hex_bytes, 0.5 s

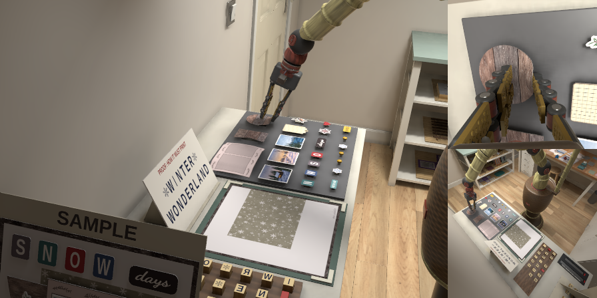R 184 682 1622, -29 95 9, 91 30 -30, 26. Base. Camera 729, 2 45 89, 100 -4 0

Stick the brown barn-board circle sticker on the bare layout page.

7FE7747A77EF8027FECD8800800800
